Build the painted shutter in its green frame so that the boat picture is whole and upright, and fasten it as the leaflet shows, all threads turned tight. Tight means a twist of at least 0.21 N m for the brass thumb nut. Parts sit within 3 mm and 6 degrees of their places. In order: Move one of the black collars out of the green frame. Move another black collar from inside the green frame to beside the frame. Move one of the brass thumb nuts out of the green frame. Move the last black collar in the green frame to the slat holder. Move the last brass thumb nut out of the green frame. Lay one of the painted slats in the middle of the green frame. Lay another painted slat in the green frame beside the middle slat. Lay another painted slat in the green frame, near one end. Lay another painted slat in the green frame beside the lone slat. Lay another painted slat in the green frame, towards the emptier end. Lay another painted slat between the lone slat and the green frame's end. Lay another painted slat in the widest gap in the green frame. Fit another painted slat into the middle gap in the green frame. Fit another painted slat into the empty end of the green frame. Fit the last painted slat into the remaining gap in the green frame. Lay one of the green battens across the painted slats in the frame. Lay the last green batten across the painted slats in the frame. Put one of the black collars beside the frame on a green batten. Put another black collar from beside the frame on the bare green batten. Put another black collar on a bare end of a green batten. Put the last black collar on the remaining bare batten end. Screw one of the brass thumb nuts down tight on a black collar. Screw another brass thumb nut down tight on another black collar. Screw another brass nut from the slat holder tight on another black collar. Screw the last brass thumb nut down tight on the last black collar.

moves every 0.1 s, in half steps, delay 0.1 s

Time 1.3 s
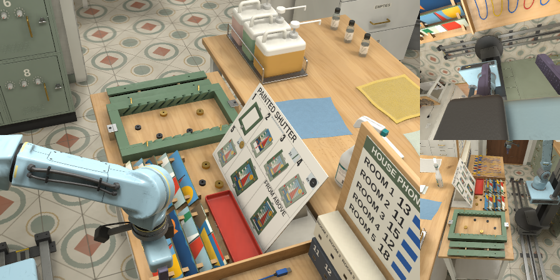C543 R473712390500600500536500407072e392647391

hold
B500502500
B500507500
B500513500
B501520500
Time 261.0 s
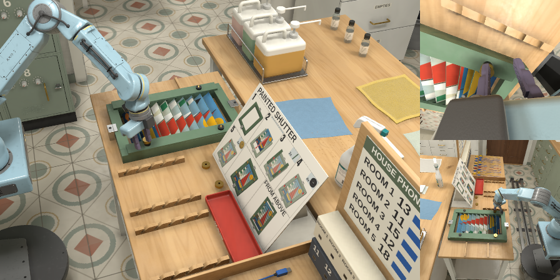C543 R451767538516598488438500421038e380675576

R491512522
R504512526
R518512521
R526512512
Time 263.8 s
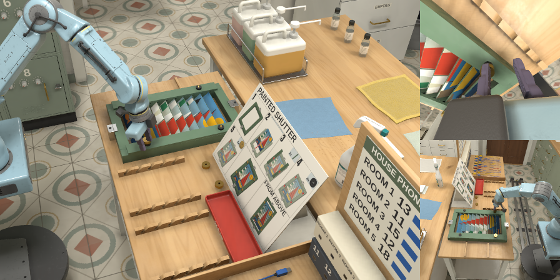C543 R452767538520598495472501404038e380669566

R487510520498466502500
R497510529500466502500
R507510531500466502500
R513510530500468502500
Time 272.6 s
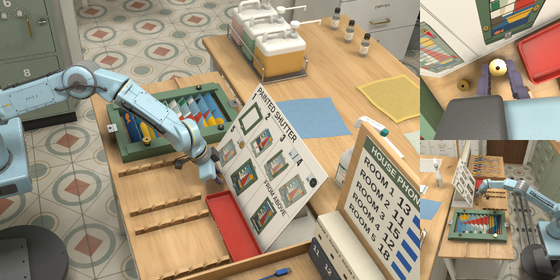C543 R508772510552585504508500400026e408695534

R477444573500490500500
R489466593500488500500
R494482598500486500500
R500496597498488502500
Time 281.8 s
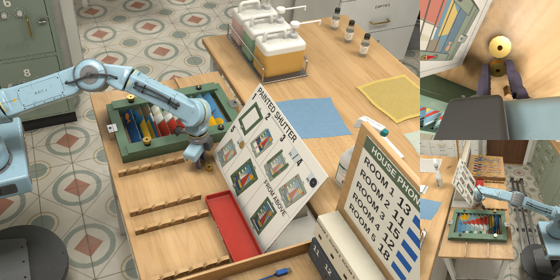C543 R496784531514599495463500407025e412710552

R483500495500464500500
R483500495500462500500
R483500495500462500500
R485498494500462500500
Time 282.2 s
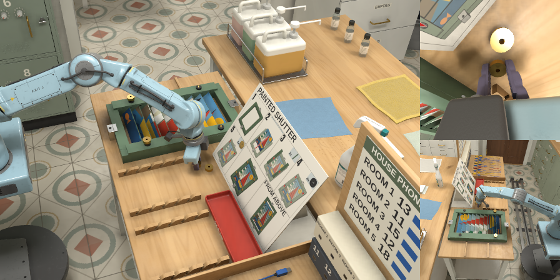C543 R492784530514599499491500400025e410703549

R487498492500462500500
R489498494500462500500
R491500495500462500500
R493500497500460498500
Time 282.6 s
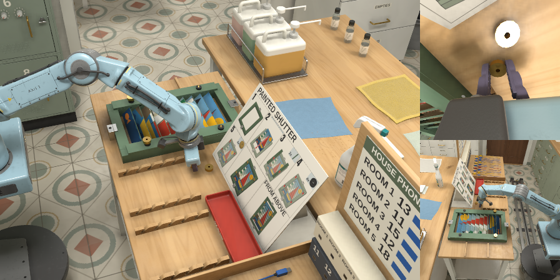C543 R490784529514599503521500402025e410699545

R493500497500462500500
R493500497500462500500
R495500497500462500500
R495498497500462500500
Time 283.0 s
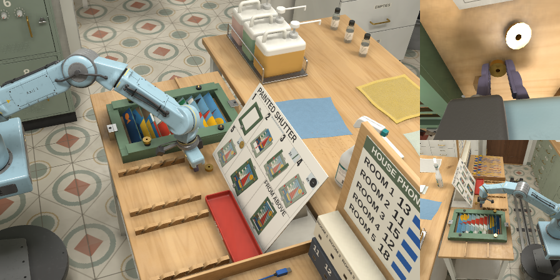C543 R488784528513599507549500413025e409698540

R498498498500472500500
hold
R500500500500498500500
hold
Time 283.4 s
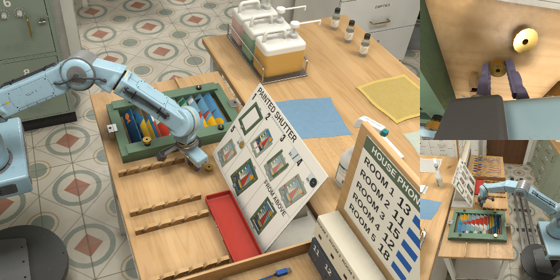C543 R488784528511599509562500422025e409698538

hold
hold
R500500500500500500512
hold
hold
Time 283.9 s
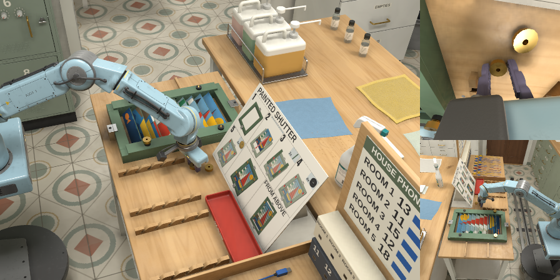C543 R488784528511599509562500422037e409698538

hold
R498500502502500498500
R496500503503500495500
R496498503508500489500
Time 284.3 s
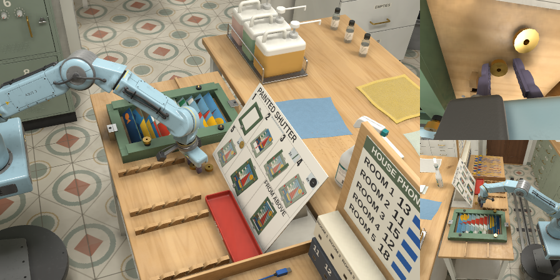C543 R487784528513599510562500422037e409696537

R498496502515500481500e485468480
R500496500518500477500
R500498502520500474500
R500498500518500477500
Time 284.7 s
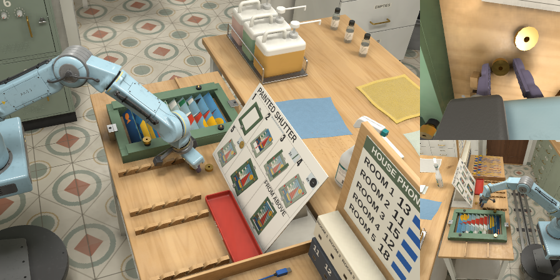C543 R487783529529593523562500422037e406690530

R500498500517500479500
R502498500513500482500
R502500498508502489500
R502500500505500495500
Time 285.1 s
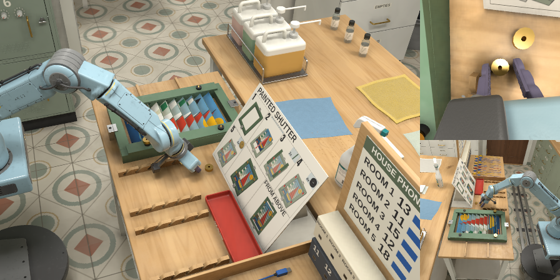C543 R487783528541586531562499421037e403687520

hold
hold
R500500500
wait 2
R500500500500500500463
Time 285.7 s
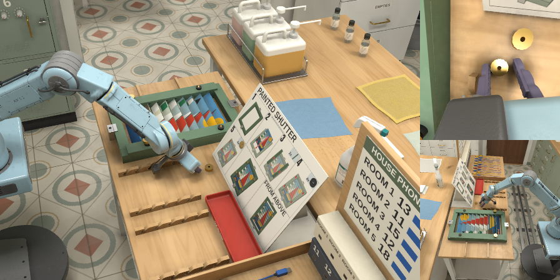C543 R488783528541585532562500422037e403688519

hold
hold
hold
hold
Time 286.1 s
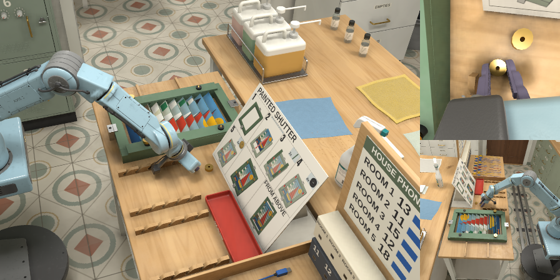C543 R488783528541585532562500422026e403688519

hold
R500488500
R500466500
R505442507500504500500
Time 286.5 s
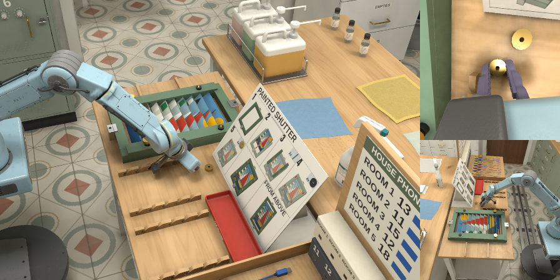C543 R488780528541585532562500422025e402686519

R514428522500506500500
R525430541500510500500
R535446555500514500500
R544462568500518500500
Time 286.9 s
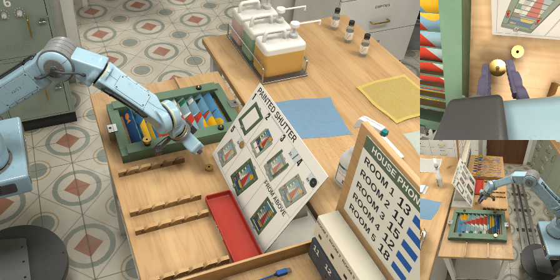C543 R493765537543585529556500417025e400681530

R546480571498520500500
R546492573500520500500
R547500575500520500500
R548504573500520500500
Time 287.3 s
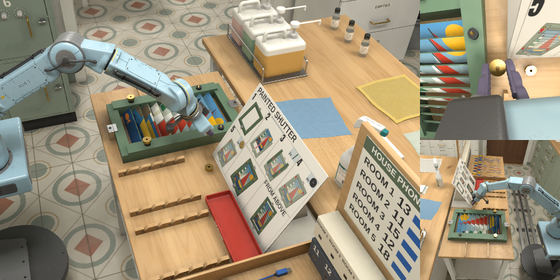C543 R502763551546586523545500410025e402686542

R546506571500518498500
R536510559500516498500
R525510541500510500500
R514508522500506500500
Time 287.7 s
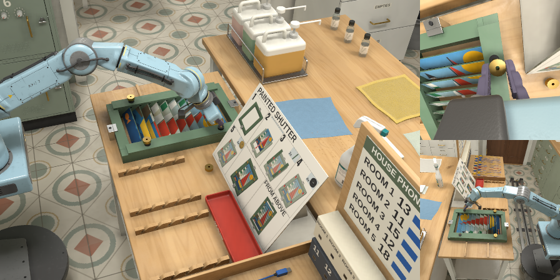C543 R511764565549585517533500406025e406697555

hold
hold
hold
hold
hold
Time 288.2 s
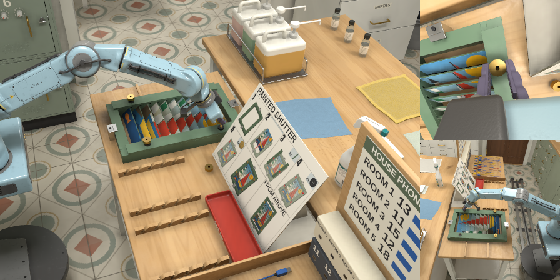C543 R512765567549585516531500405025e407700557

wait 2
R502508498502500500500
R502516498502500498500
R502516498502500498500
R500510500
R500508498
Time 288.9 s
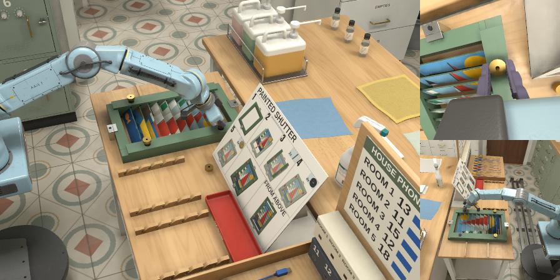C543 R512767566550585517531500405025e408701556

R500508500
R500506500
R500506500500502500500
R502506500500516500500
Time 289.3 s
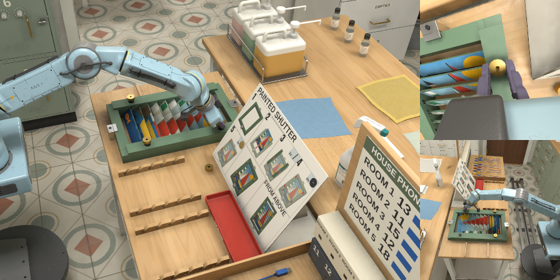C543 R512769566550585517531501405025e408701556

R506502499500532500500
R506502499500538500500
R506502499500540500500
R506502499500540500500
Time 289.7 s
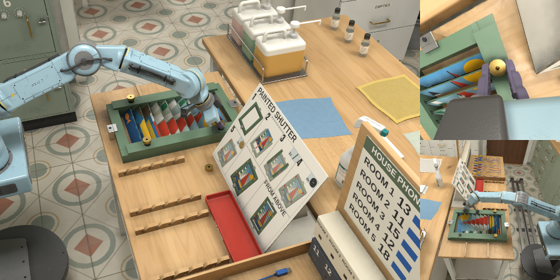C543 R513769566553585507512500401025e407703563

R506502497500538500500
R506502497500538500500
R506502497500540500500
R505504495500540500500
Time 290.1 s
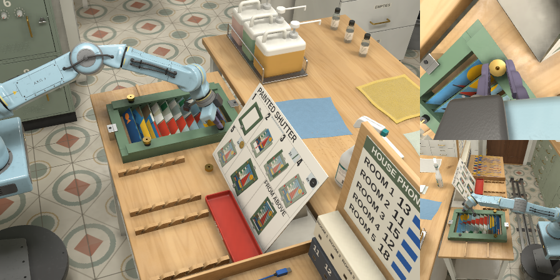C543 R514769566552585489478500402025e407712572

R505502495500536500500
R503498495500524500500
R502494498
R502494498
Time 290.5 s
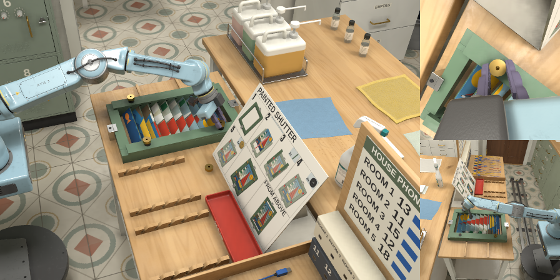C543 R514769566548585478458500409025e408718572

hold
hold
R502494498500500500512
hold
hold
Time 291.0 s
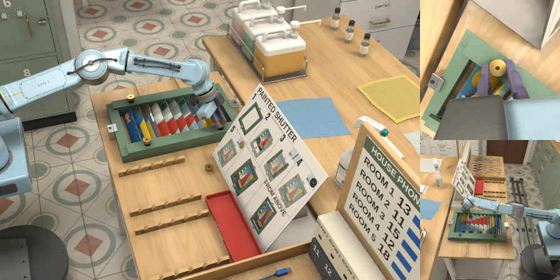C543 R514769566549585478458501409033e408718572

hold
R500494500
R499482506
R499478504498500500500
